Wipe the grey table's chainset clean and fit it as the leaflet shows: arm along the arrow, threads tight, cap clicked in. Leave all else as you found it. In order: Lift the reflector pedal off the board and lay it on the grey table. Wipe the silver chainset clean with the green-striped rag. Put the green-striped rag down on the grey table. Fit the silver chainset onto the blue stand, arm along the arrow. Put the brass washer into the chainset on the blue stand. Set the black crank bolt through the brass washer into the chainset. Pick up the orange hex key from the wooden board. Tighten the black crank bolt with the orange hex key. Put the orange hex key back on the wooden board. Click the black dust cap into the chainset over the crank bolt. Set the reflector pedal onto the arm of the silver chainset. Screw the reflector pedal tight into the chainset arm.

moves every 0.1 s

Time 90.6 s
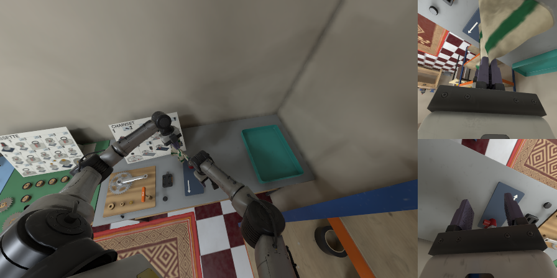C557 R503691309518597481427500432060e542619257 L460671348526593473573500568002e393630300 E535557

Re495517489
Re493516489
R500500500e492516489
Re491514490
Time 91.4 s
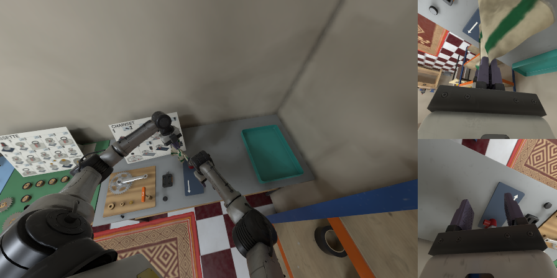C557 R503691309518597481427500432060e538628251 L460671349526593473573500568002e393630300 E535557

hold
hold
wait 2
R498506490506513497500
R495511480511526494500
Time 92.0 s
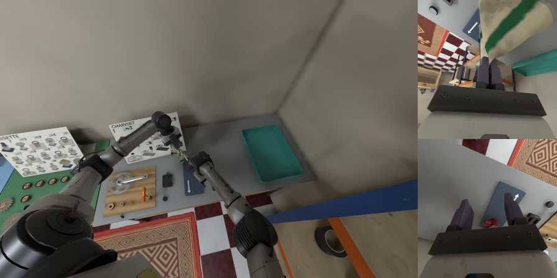C557 R502692308518597483422504438060e539630249 L460671349526593473573500568002e393630300 E535557

R495514475513530494500
R494512477513530494500 L502501499502501500500
R495512477513530495500 L515504496512507499500
R495513476514530496500 L528508490523513499500
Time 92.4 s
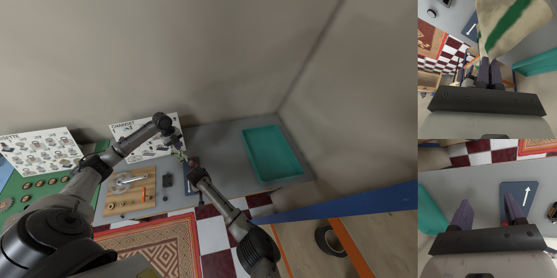C557 R500697298522597494404520481060e542641238 L462671348525594479576494565002e393631300 E535557

R498514473515529498500 L535509487527516499500
R498514471516529500500 L535509487527517500500
R500515469517528503500 L538509487526519500500
R503516465517527505500 L542509484524520501500e517516494
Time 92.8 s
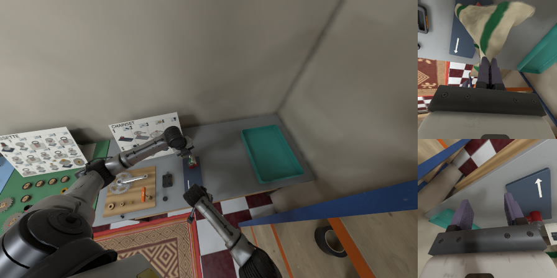C557 R499703285522597508406518529060e545652221 L478676342524596512590474536002e396635297 E535557

R507517460518526508500 L545510482522522502500e523517495
R508518458519525510500 L548511481521524503500e527516497
R510519455519524512500 L550511480520525504500
R511519453519522515500 L551511478518525506500
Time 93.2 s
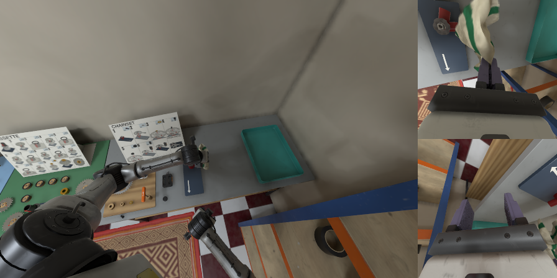C557 R503711267514595528424492565060e551661194 L499680334527590533596473493002e408642296 E535557

R512519452518522517500 L551511478515524508500
R511517455516520516500e513497432 L549513478513524511500
R506510472510512510500e509496460 L542517481511521511500
R502503491504504503500 L534522485508516509500
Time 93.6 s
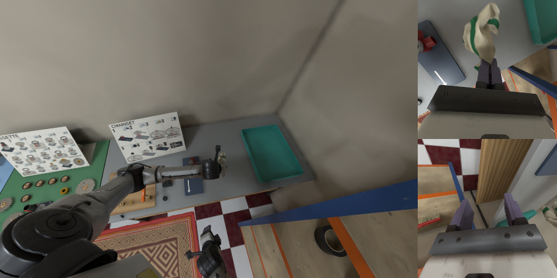C557 R507718249504589546449462577060e557660167 L520687325528587541589493456002e426646298 E535557

L520529492504510506500
L509536497502505503500
L505538503
L506535509e513506492
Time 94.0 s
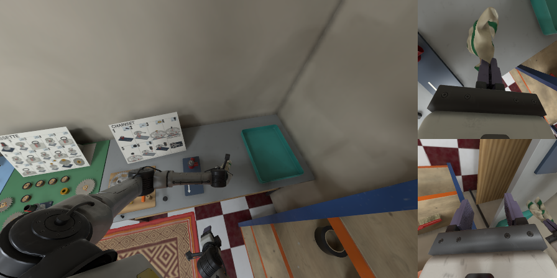C557 R507718249505588547449461577060e557660166 L527701323526586543585500447002e434649295 E535557

L509531515e516504494
L510530517
L510530518
L510530518
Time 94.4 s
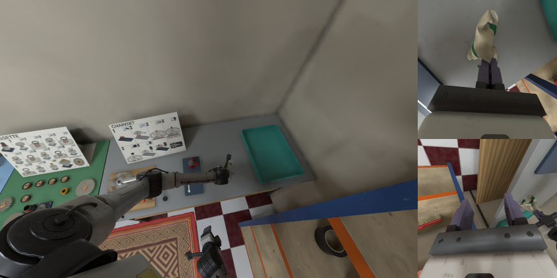C557 R507718249505588547449462577060e557660166 L531715330527586543585500447002e443650294 E535557

L511529517
L511529516
L508527513
L505523508500500500540
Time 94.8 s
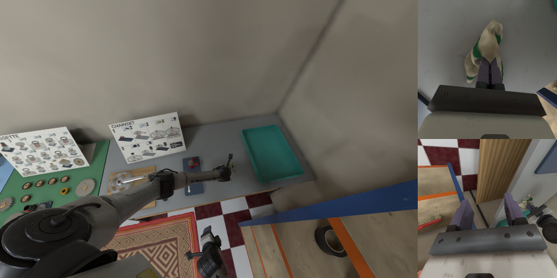C557 R507718249505588547449462577060e557660166 L536728337527586543585500447002e456649293 E535557

L502513504500500500540
L500504501500500500540
L499501501500499500540
L499500500500499500540
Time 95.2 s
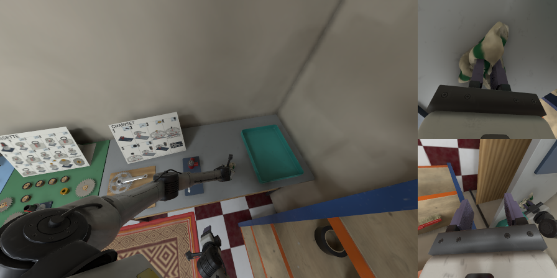C557 R507718249505588547449462577060e557660166 L536732338526586543585500447021e460648292 E535557

L501500500500500500539
L500500500
hold
hold
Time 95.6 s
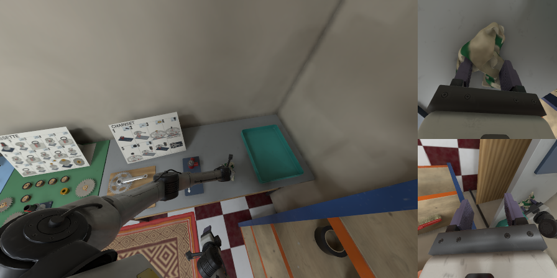C557 R507718249505588547449462577060e557660166 L536731338526586543585500447057e460648292 E535557

hold
L500497500
L500483500
L499468500
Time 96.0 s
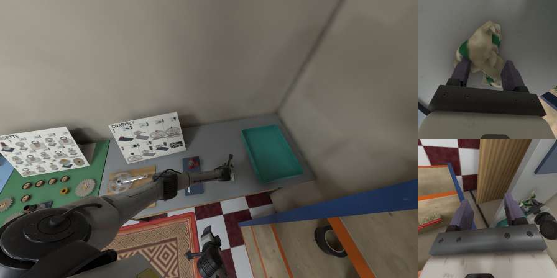C557 R507718249505588547449462577060e557660166 L536730338526586543585500447060e457648293 E535557

L499461501
L497463500
L479475500499501498500
L458487500498501497500e449500505
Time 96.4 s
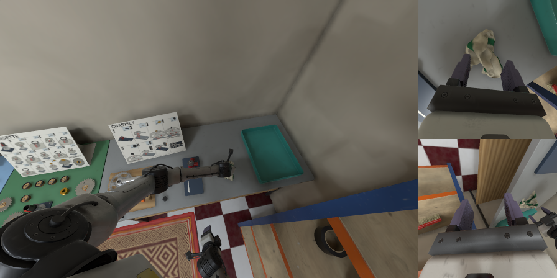C557 R507718249505588547449462577060e557660166 L533713338528586542585499447060e445647298 E535557

L446493501498501498500e443498502
L448493501
L449493501500500500500
L447493501500499503500
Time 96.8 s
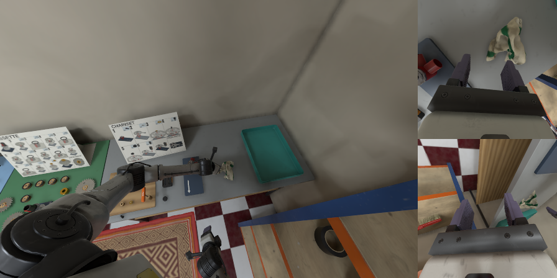C557 R507718249505588547449462577060e557660166 L510710338530586541584497446060e421645299 E535557

L446493501501499505500
L448493502502499505500
L448493502502498505500
L447492502502498506500
